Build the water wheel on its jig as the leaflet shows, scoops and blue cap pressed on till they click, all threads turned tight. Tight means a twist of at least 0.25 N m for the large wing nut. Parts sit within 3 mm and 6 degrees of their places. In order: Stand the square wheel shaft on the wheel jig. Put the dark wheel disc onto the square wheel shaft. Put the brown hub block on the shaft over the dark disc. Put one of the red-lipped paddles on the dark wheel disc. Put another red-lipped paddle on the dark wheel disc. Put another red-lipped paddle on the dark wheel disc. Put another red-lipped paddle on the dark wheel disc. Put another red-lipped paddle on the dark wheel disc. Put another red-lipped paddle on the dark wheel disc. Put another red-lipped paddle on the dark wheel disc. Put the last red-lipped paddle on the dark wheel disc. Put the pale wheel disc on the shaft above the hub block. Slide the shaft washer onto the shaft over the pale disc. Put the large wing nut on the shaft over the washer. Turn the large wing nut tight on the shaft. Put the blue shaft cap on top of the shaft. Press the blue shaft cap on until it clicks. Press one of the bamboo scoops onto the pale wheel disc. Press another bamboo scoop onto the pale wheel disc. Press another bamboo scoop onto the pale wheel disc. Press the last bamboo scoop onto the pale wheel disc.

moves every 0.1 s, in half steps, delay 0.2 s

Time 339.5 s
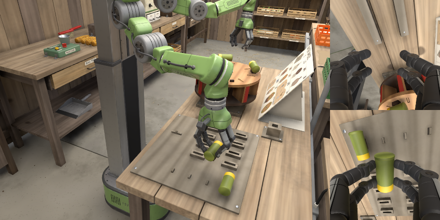C531 R540622408507599493423510563027t518479646i518521646m482521646r482479645e486565471 L608601604491599491569500428050t518533647i518467647m482467646r482533647e539552592

R535456597502530500500
R536460598502530501500
R536462598502530501500
R536464598502530501500
R536468600504530501500
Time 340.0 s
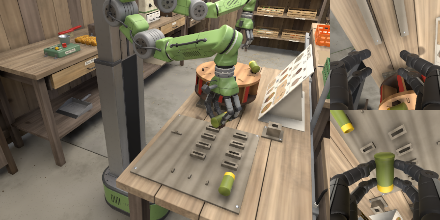C531 R549611431505600492442510581027t518479646i518521646m482521646r482479645e485565480 L608601604491599490569500428050t518533647i518467647m482467646r482533647e539552592

R536470600504530499500
R536472600502530500500
R536472602502530500500
R535476603502530501500
R535478603502530501500
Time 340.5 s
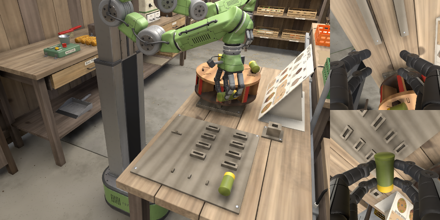C531 R559603458503600491467509594027t518479646i518521646m482521646r482479645e487564487 L608601604491599490569500428050t518533647i518467647m482467646r482533647e539552592

R536480600502530500500
R536482600504530499500
R533486595504528499500
R529490588502526500500
R522494567502520500500
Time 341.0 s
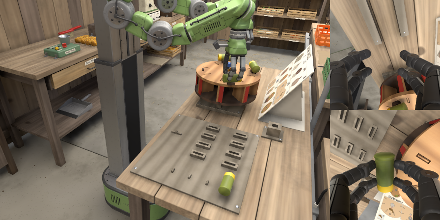C531 R569597489500600492497508600027t518479646i518521646m482521646r482479645e497560495 L608601604491599490569500428050t518533647i518467647m482467646r482533647e539552592

R513498544502512500500
R503500520
hold
R498498499m500478491r500521492
hold
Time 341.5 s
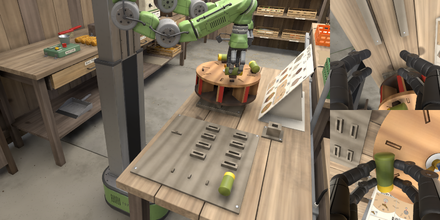C531 R573597499499600493507507599027t518479646i518521646m482521646r482479645e501560499 L608601604491599490569500428050t518533647i518467647m482467646r482533647e539552592

R498500499
R498506499
R498510499
R496512499
R496510499e498504499
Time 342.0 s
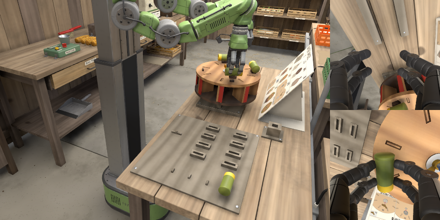C531 R573598499499600493507507599027t518479646i518521646m482521646r482479645e501560498 L608601604491599490569500428050t518533647i518467647m482467646r482533647e539552592

R496510499e498500499
R498510499e498500499
Re500502498
R498502500
hold
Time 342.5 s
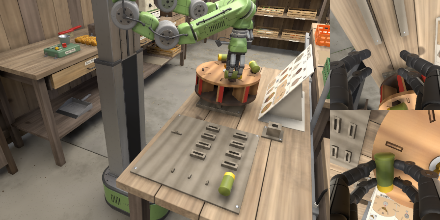C531 R573601499499600493507507599027t518479646i518521646m482521646r482479645e500561498 L608601604491599490569500428050t518533647i518467647m482467646r482533647e539552592

hold
R498504499
R498510499
R496514501
R496520501
R496524501t500517493i500476490m500476490r500523491
